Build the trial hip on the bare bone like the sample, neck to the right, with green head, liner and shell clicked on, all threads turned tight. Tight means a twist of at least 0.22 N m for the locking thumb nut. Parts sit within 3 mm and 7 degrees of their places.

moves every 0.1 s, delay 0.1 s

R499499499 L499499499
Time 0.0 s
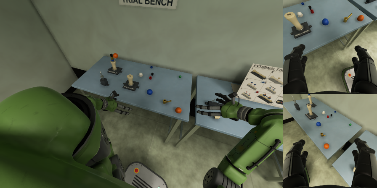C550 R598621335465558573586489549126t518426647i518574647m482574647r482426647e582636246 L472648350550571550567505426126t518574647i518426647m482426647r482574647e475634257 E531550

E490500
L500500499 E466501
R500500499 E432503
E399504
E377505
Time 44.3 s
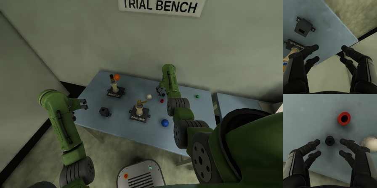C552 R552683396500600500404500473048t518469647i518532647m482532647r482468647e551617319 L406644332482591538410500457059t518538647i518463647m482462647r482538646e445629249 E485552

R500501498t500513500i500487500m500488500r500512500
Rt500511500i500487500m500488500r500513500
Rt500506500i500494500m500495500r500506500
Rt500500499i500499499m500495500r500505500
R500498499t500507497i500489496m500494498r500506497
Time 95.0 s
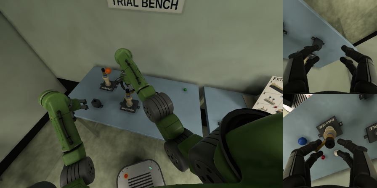C552 R483640369500600501426500567040t518471646i518528647m482528646r482472646e522591303 L406645332482591538410500457059t518538647i518463647m482462647r482538646e446630249 E485552

R500500499
hold
Rt500498500i500503500m500502500r500498500
R501498499500498500500t500493500i500508500m500508500r500492500
R501497499500496500500t500487500i500513500m500513500r500487500
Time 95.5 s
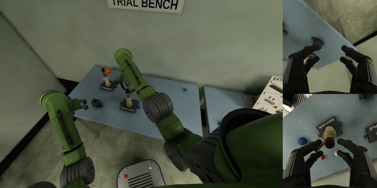C552 R482640369500600501426500567041t518471646i518528647m482528646r482472646e522592303 L406645332482591538410500457059t518538647i518463647m482462647r482538646e446630249 E485552

R500495500500492500500i500512500m500512500r500488500
R499493500500489500500
R499488500500487501500
R500484500500488501500
R509482503501492500500
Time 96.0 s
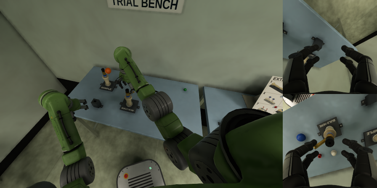C552 R482637369500600501416499555067t518458646i518541647m482541646r482459646e521590304 L406645332482591538410500457059t518538647i518463647m482462647r482538646e446630249 E485552

R521484505501496499500
R538491510502499498500
R553500515504499498500
R561506518505499498500e525520501 Le500499501
R563510518505499498500
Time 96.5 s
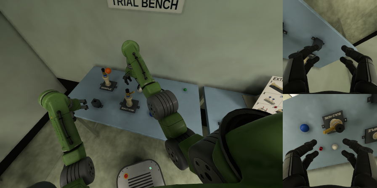C552 R496631374501600504412499547068t518458646i518542647m482541646r482459646e528589304 L406645332482591538410501457059t518538647i518463647m482462647r482538646e446630249 E485552

R562514518506499497500
R560515517506499496500
R560516517507499496500
R560517517507499496500
R560518517507499496500
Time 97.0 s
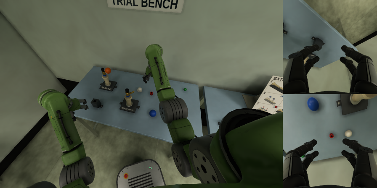C552 R527638385505599514411498545068t518458646i518542647m482541646r482459646e540601304 L406645332482591538410500457059t518538647i518463647m482462647r482538646e446629249 E485552

R560519518507499496500
R559520518508499496500
R558521518508499496500
R558522517507499496500
R558522517507499496500
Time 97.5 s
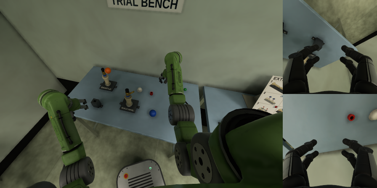C552 R558648395511596526410498543068t518458646i518542647m482541646r482459646e551611305 L406645332482591538410500457059t518538647i518463647m482462647r482538646e445629249 E485552

R558523518508499496500
R557524518507499496500
R556526518507499496500
R555528518506499496500
R550531517506500497500
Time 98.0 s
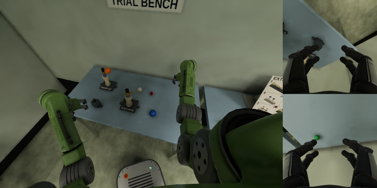C552 R589661406516592537409499541068t518458646i518542647m482541646r482459646e562616308 L406645332482591538410500457059t518538647i518463647m482462647r482538646e445629249 E485552

R544531516505500497500
R530530511
R514525507502500499500
R502515503
hold
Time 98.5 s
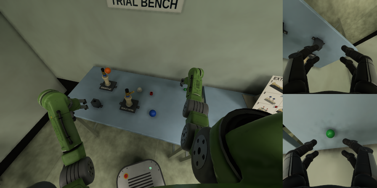C552 R608677413519589542409500541068t518458646i518542647m482541646r482459646e571615313 L406645332482591538410500457059t518538647i518463647m482462647r482538646e445629249 E485552

R498499499
R499499499
hold
hold
hold
hold
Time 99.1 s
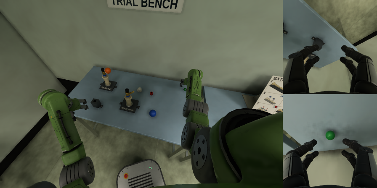C552 R608678413519589542409500541068t518458646i518542647m482541646r482459646e571615314 L406645332482591538410500457059t518538647i518463647m482462647r482538646e445629249 E485552

hold
hold
hold
R498498499
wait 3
R499505498t500505500i500496500m500495500r500505500
R498510498501500499500t500510500i500490500m500490500r500510500
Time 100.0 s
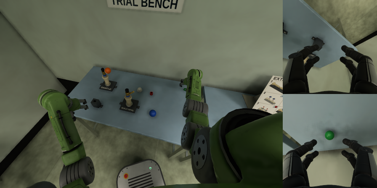C552 R607678413519589542409500541068t518458646i518542647m482541646r482459646e571615314 L406645332482591538410500457059t518538647i518463647m482462647r482538646e445629249 E485552

R498511498t500512500i500488500m500488500r500512500
R498508499t500512500i500488500m500488500r500512500
R499504499t500512500i500487500m500488500r500512500
Rt500512500i500487500m500488500r500512500
Rt500512500i500487500m500488500r500512500
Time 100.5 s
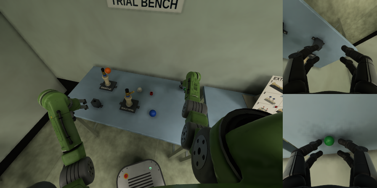C552 R607683413519588543409500541038t518474646i518528647m482527646r482473647e570617314 L406645332482591538410500457059t518538647i518463647m482462647r482538646e445629249 E485552

Rt500510500i500489500m500489500r500511500
Rt500503498i500494497m500496498r500505498
R499498498t501508496i500485493m500491495r500510495
R497489497500500501500t501513493i500477489m500485492r500515492
R492477495501501502500i500479491m500487494
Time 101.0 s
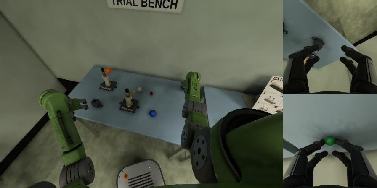C552 R607683413519588543409500541022t518481647i518520647m482513645r482487645e570617314 L406645332482591538410500457059t518538647i518463647m482462647r482538646e445629249 E485552

R479467488501504504500t500516494i500478491m500490496r500510496
R465463480500506507500
R456462475500509510500e483507479
R452464474500510512500e483506480
R450468473500511513500
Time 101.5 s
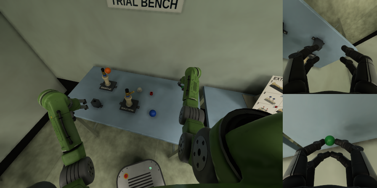C552 R594668406515589543413491548021t519482646i518519646m482506641r482494642e564620305 L406645332482591538410500457059t518538647i518463647m482462647r482538646e445629249 E485552

R450470473499512514500
R449473472498513515500
R448472472498514516500
R447474472497514516500
R446474472497514516500
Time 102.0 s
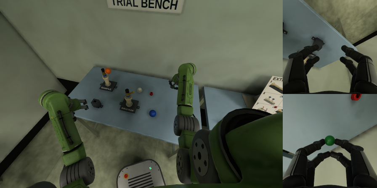C552 R568653392502592540430472566021t519482646i518519646m482506642r482494642e556620294 L406646332482591538410500457059t518538647i518463647m482462647r482538646e445629249 E485552

R445476472496514516500
R446477472496514516500
R445479472495514515500
R444480472495513514500
R444481473494512514500i501478491e489495489
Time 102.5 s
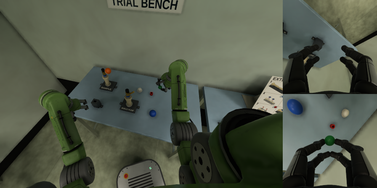C552 R540641378487592537458462582021t519482646i518519646m482506642r482494642e550616285 L406646333482591538410500457059t518538647i518463647m482462647r482538646e446629249 E485552

R444483474495511513500i501478492e489502494 Le499500501
R443487475495510511500i501478492e488502494
R444491477495509509500i502478491e487503497 Le500498500
R454498484496506507500i502477491e489505500 Le500498500
R467504490498503504500i502477491
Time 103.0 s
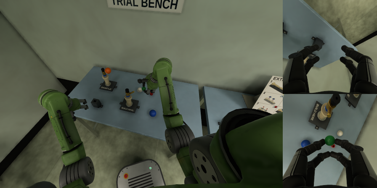C552 R511632364476591533483463591021t519482646i518519647m482506642r482494642e544614280 L406645333482591538410500457059t518538647i518463647m482462647r482538646e446629249 E485552

R482504496499501502500i502477491
R494502498i502477491
Ri502477491
R501499499500500501500i502477491
Ri502477491
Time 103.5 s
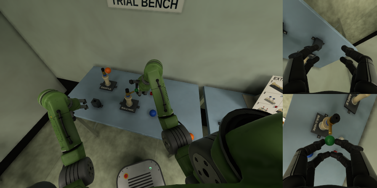C552 R502634362474591531486464592021t519482646i518519647m482506642r482494642e542615280 L406645333482591538410500457059t518538647i518463647m482462647r482538646e446628249 E485552

Ri502478491
Ri502478491
Ri502477491
Ri502477491
Rt499516494i503477491
Ri503478491
Ri503478491
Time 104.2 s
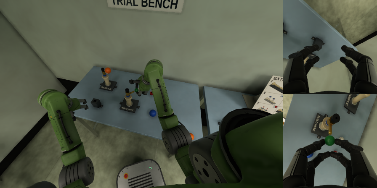C552 R502634362473591531487464592021t518482646i518519647m482506642r482494642e542615280 L406645333482591538410500457059t518538647i518463647m482462647r482538646e446628249 E485552

R501500499i503477491
R502500499i503477491
Ri503477491
Ri503477491
Ri503477491
Ri503477491
R497503500i503477491
